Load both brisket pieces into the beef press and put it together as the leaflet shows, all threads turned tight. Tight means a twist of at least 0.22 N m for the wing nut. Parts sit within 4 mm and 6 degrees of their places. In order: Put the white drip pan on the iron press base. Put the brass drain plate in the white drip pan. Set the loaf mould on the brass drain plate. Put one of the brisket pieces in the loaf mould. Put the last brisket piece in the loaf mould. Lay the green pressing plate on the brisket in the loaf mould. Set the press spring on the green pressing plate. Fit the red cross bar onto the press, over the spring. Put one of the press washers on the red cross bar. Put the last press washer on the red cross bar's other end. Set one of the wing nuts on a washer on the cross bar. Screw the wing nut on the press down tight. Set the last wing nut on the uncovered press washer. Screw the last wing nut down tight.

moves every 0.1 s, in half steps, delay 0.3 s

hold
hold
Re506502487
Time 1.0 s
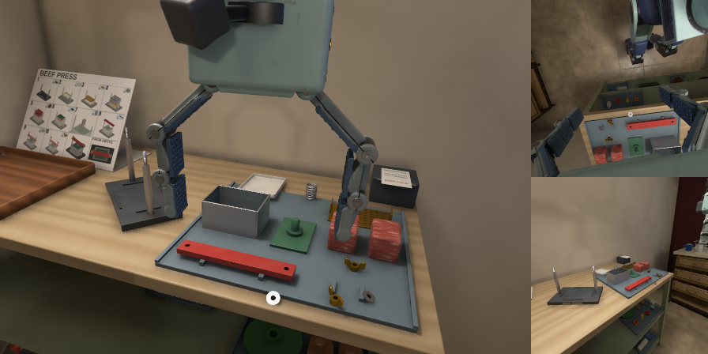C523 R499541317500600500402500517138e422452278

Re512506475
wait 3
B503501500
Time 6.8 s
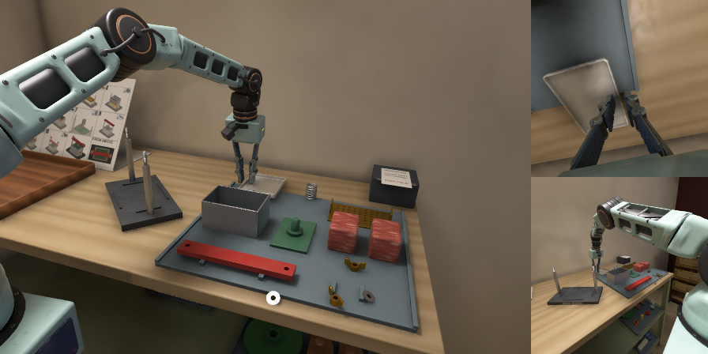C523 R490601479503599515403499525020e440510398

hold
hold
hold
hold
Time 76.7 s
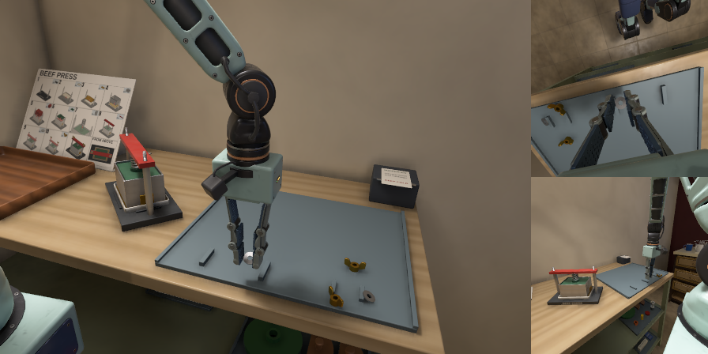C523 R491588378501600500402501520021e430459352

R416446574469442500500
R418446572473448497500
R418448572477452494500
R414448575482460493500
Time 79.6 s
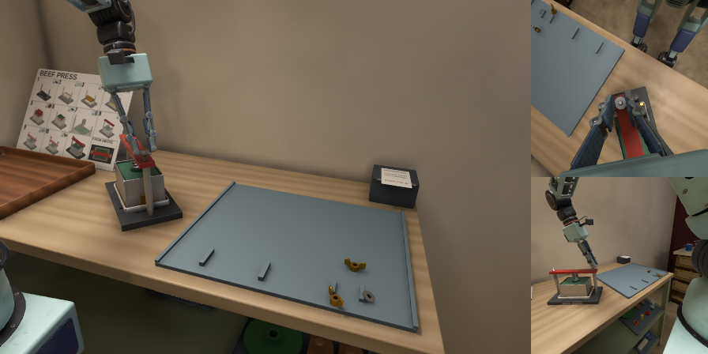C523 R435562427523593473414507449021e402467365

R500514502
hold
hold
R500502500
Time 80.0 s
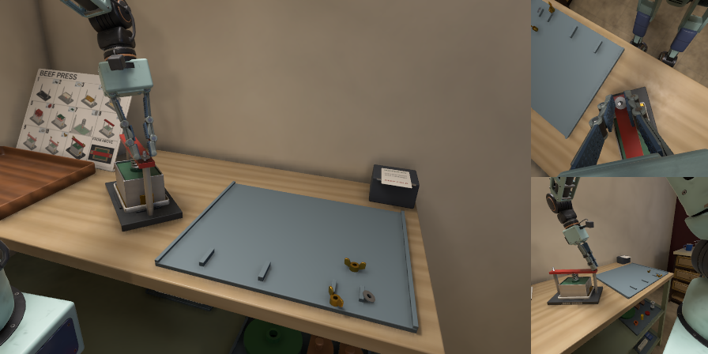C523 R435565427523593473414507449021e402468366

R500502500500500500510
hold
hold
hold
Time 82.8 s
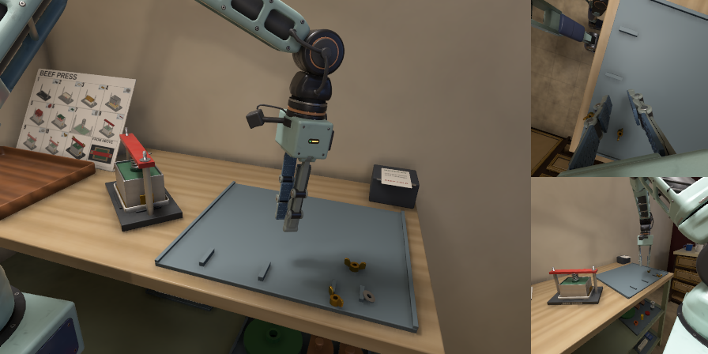C523 R521581383492600498491502600035e444477374

R600540447501538492500
R589542453499524494500e572556495
R561540468e552546496
R536534483e534530496
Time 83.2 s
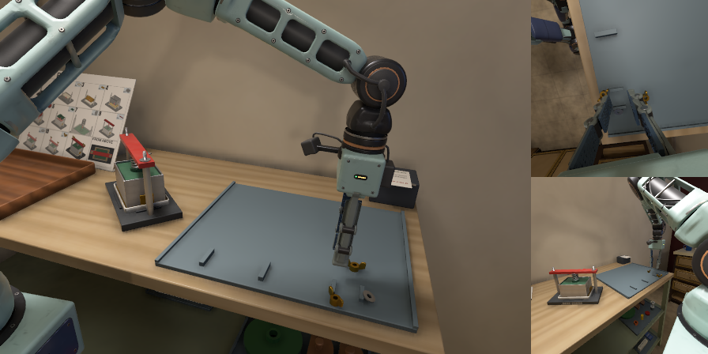C523 R542589371497600500525500597035e462488374

R515518495e514512499
R504506499
hold
hold
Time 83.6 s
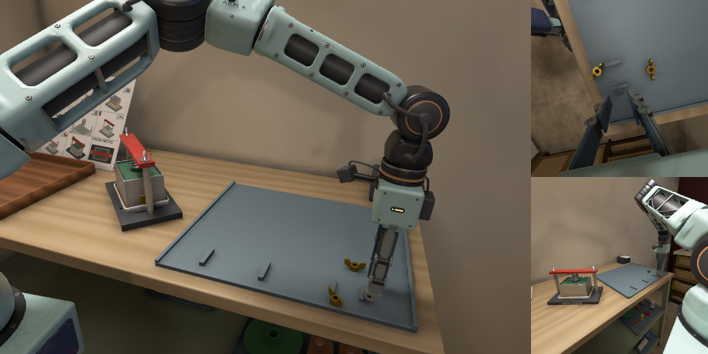C523 R551596366497600500530501596035e471495373

hold
hold
R502514500500502500500
R502526500
R502530500
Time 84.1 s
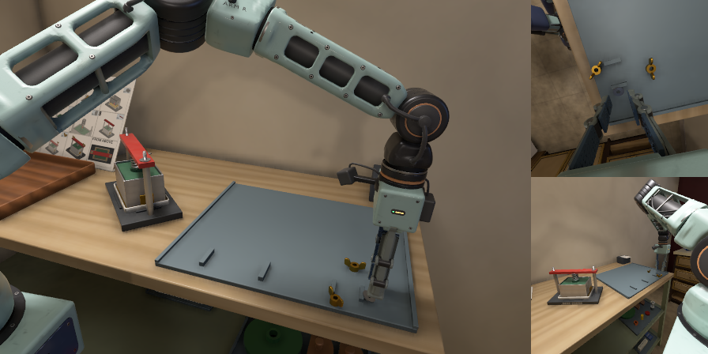C523 R551596367498600500529500596035e470495373

R500524500
R500514500
hold
hold
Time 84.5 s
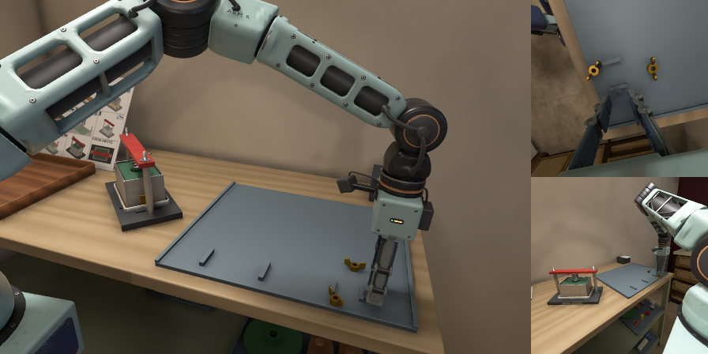C523 R551601367498600500530500595035e472498374

R500500498500500500483
hold
hold
hold
hold
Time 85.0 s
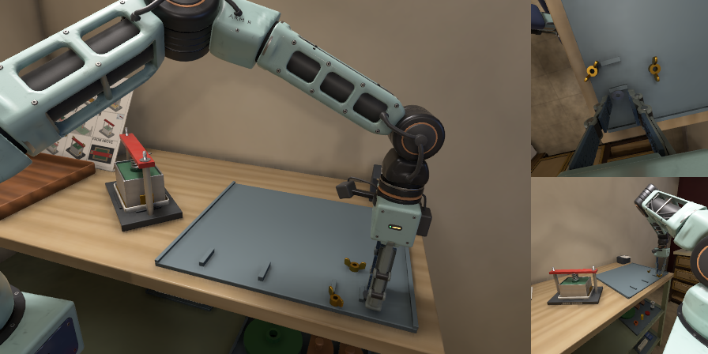C523 R551602366498600500530500595027e472498374

hold
R500500502500500502494
hold
hold
hold
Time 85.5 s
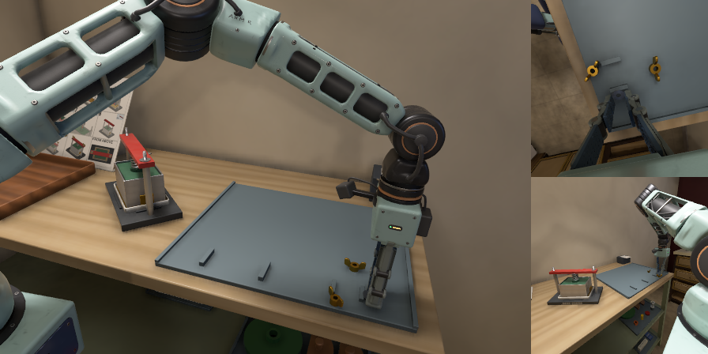C523 R551602367498600500530500595023e472498374

hold
R494480503
R484458511
R457446532499494496500
R427448554499488496500e415446524
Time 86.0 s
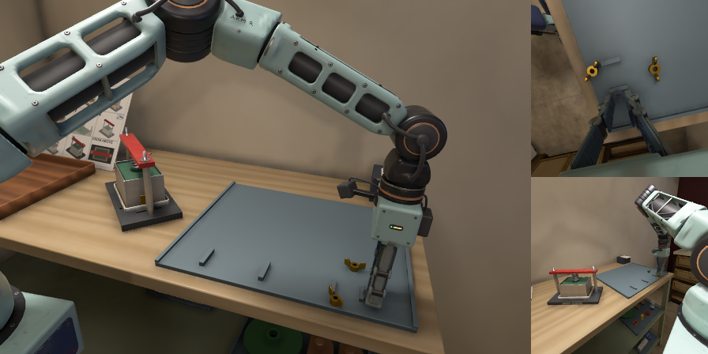C523 R551602367497600500530500595023e472497374

R407450570499480494500e396444523
R398456578497472494500
R396462578497466492500
R395464580498464490500
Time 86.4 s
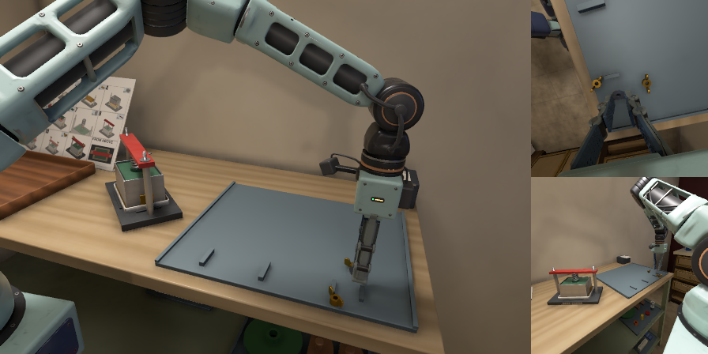C523 R540591375500600501524499597023e455486377

R395464580500460490500
R395466582500456490500e400458474
R399468580502456489500e409464468
R397470580504456489500
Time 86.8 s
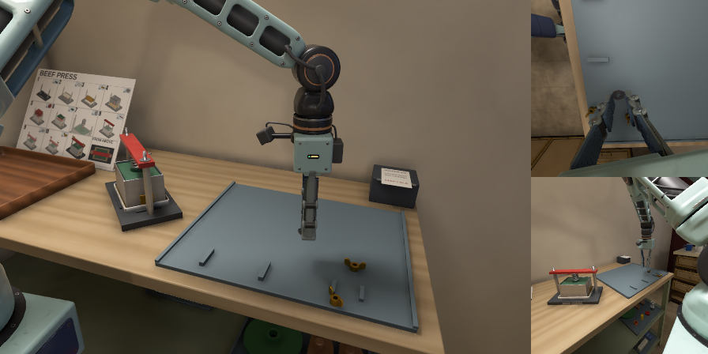C523 R514581395509600501494500600023e431474375

R395470580504454489500
R395470582506452489500
R395470582506454489500
R395470580508456490500
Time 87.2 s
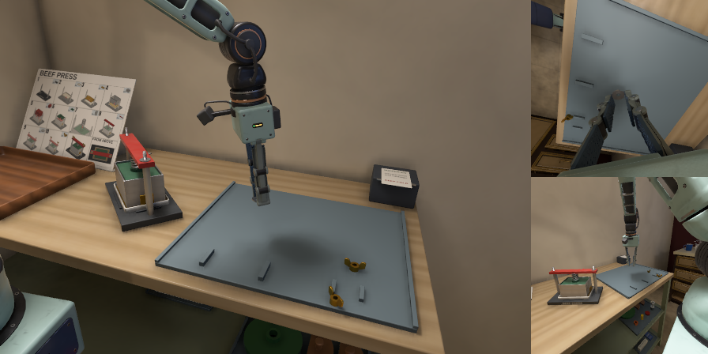C523 R491574412517598508461500592023e412466366

R391470583509456492500e463486462
R393470583509458492500e466492472
R395472580509464494500e470496481
R395472580509468496500e474500489
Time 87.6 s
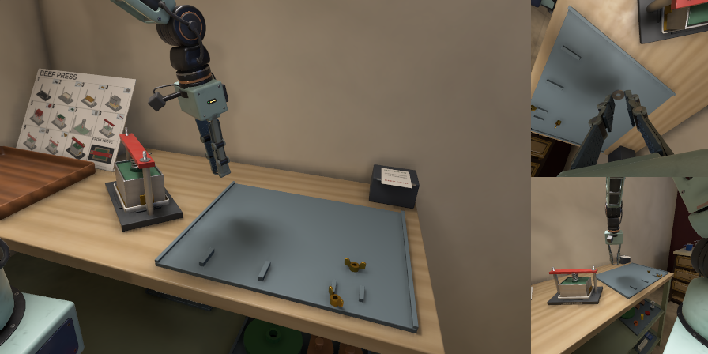C523 R471568428521596518435500576023e402462356

R392472579508472497500
R391474581506476497500
R389476581504486499500
R391478579502494500500
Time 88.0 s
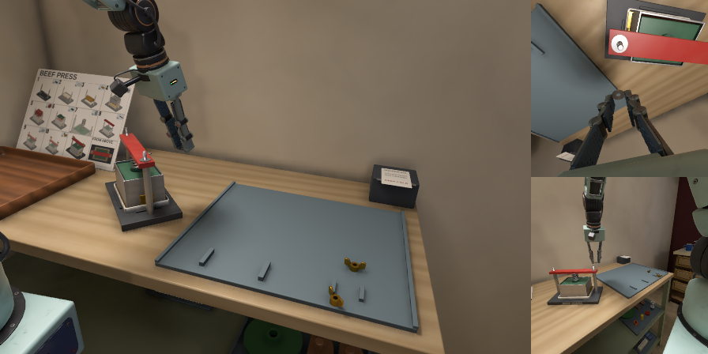C523 R448562445519594529417499556023e395462354

R398486574
R407494568
R432504551
R454512535e476528523
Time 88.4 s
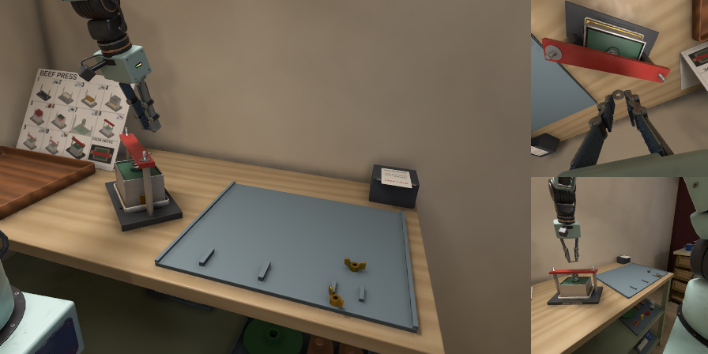C523 R423557462518593532413500548023e386469360

R481510516
hold
hold
hold
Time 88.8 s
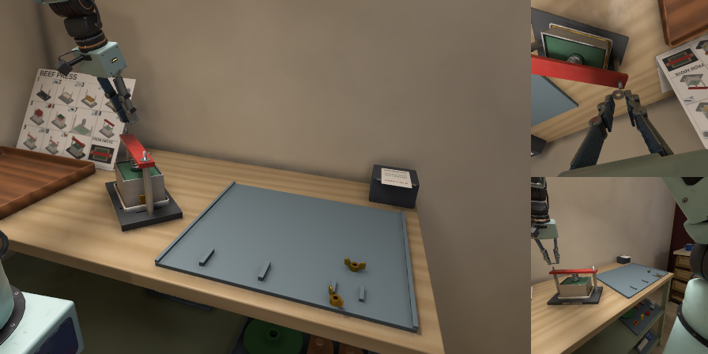C523 R410558472518593532413500549023e380475366

hold
R499508496502500498500
R499516492
R499518494
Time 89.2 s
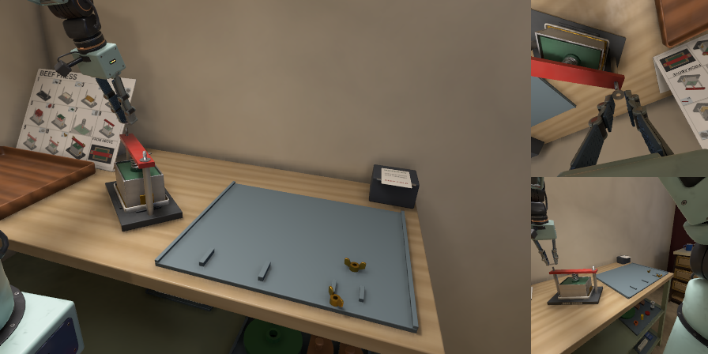C523 R410558472517593533412499548023e381475365

R502514500
R500508500
R500502500
hold
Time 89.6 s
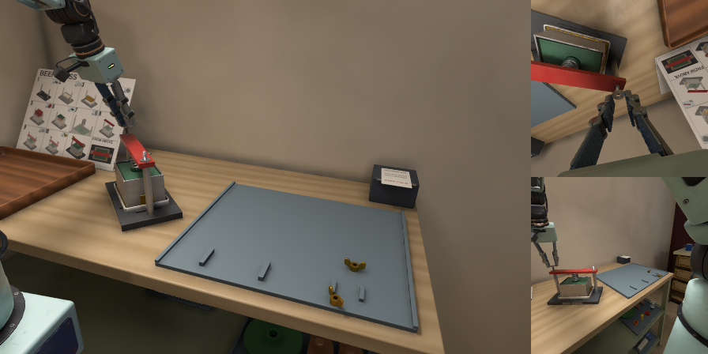C523 R409561471518592533412500548023e380475365

hold
R500510500
R500516500
R500518500
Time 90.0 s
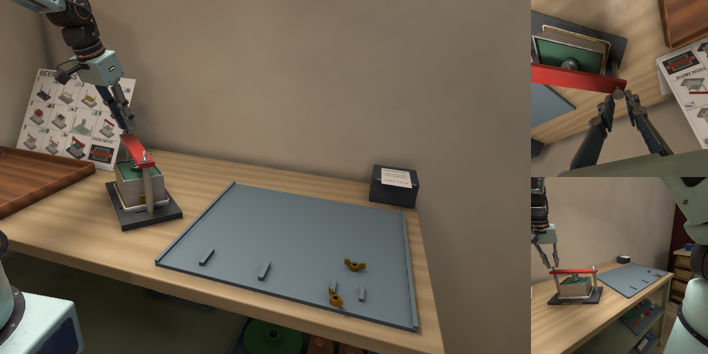C523 R410562471518592533412500548023e380475365

R500512500
R500506500
R500502500
hold
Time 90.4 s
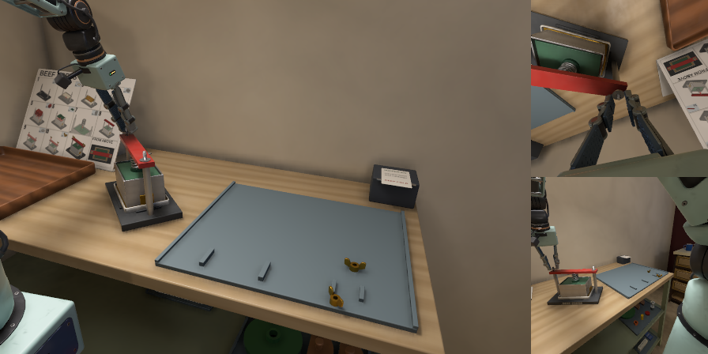C523 R410565471518592533412500548023e379476366

hold
R500500500500500500510
R500500500500500500509
hold
hold
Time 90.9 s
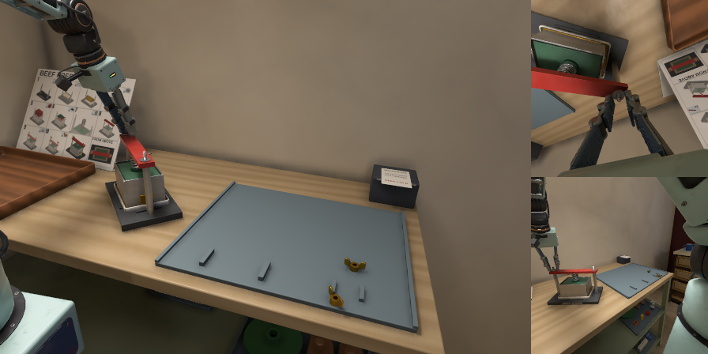C523 R410565471518592533412500548023e379476366

hold
hold
R500478500
R503456495
R518444474
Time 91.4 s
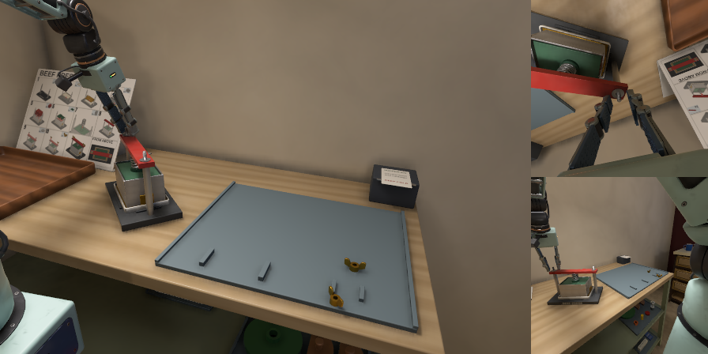C523 R410565471518592533412500548032e379476366

R536446453500504500500
R560462428496508503500
R583486411494510503500e535458449
R595508409492512503500
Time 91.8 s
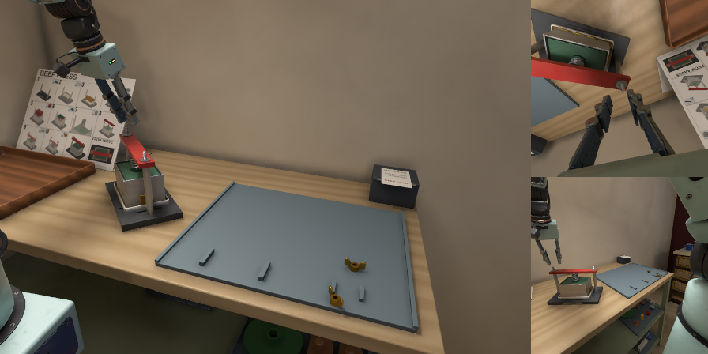C523 R415554464519592533413500550032e382470359

R596520411491514504522
R598528413491518506500
R600532414491520506500
R597534417489520506500
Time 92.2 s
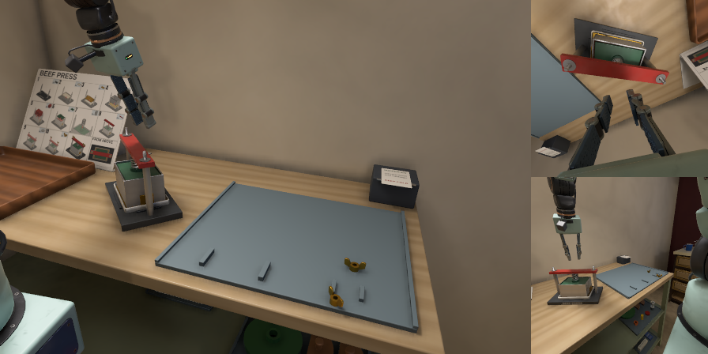C523 R436556444518595527419499558035e391461349

R595536419489520508500e530496509
R599538419489522508500
R597540419489522508500
R597540419491522508500
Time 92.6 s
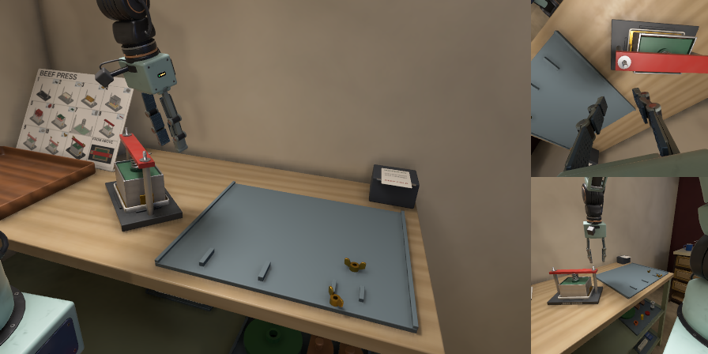C523 R454562429516597519427499568054e400458348

R599540419492522510500
R599540421492520510500
R598540423493520507500e550522550
R597540421493520507500
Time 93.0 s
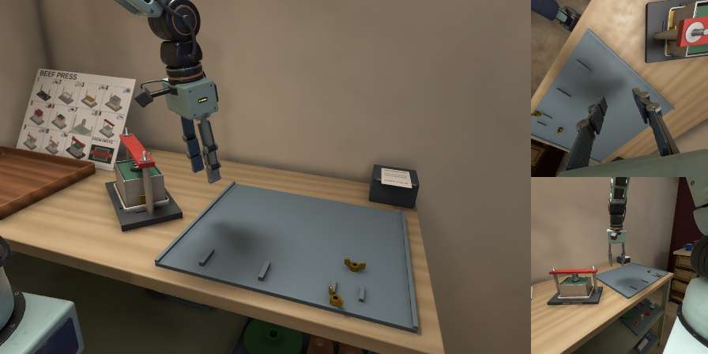C523 R479572409511599509441499581054e409459354

R599538419493518507500
R599536421495516507500
R599536421495516507500
R599534421497514505500e589540528
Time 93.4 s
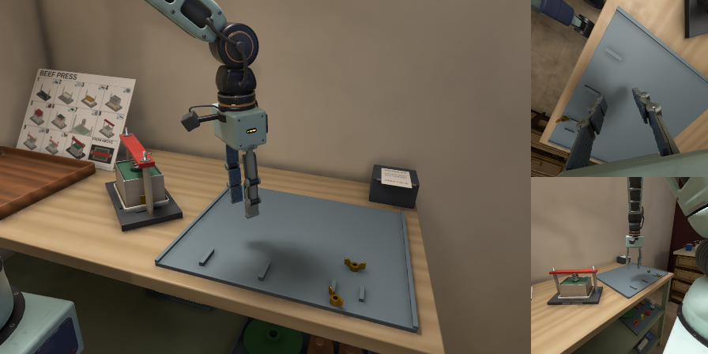C523 R500581392505600503453499588054e423465364

R599532421497512505500e589542518
R592528424e587538506
R584526428e579534496
R561520446e558524493
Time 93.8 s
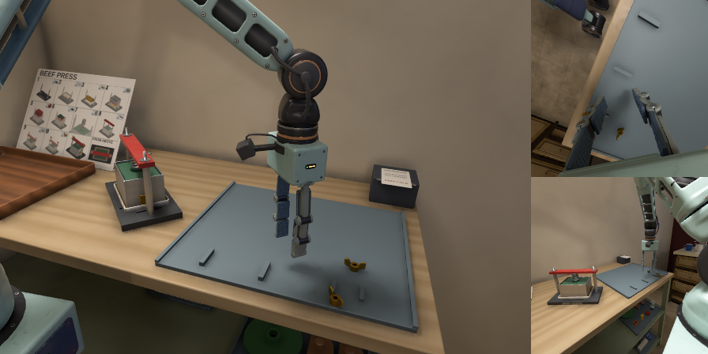C523 R519587377500600501461499592054e443473370

R538514464500502498500
R519508484
hold
hold
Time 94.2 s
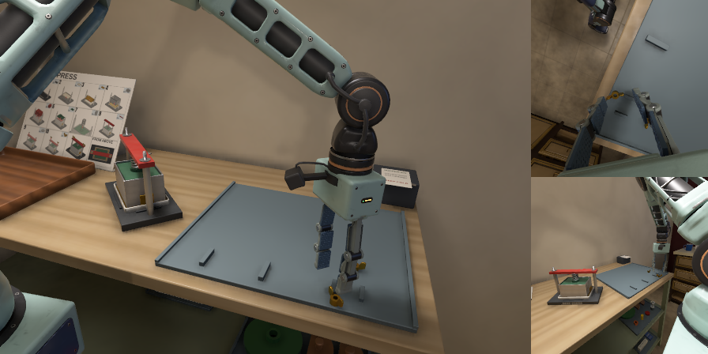C523 R534592364500600500462499593054e457479369

hold
R498516500
R498530500
R498534500
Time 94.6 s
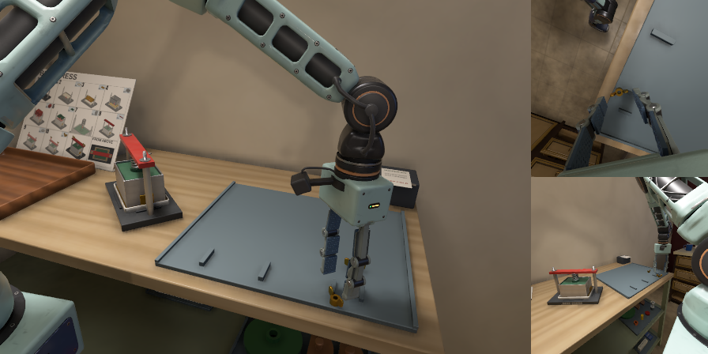C523 R534593364500600500462500593054e457480369

R500528500
R500516500
hold
hold
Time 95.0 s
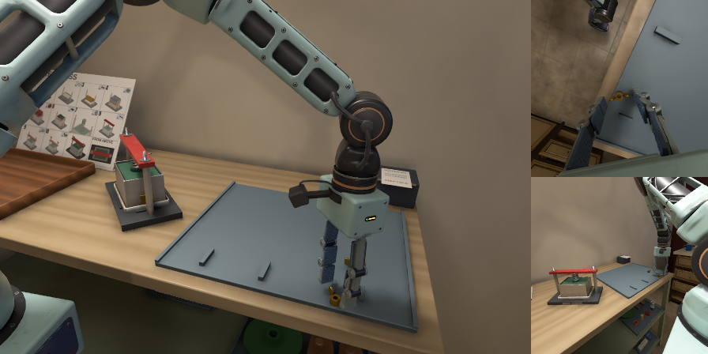C523 R534599364500600500462500593054e460482371

R500498500500500500476
hold
R500500500
hold
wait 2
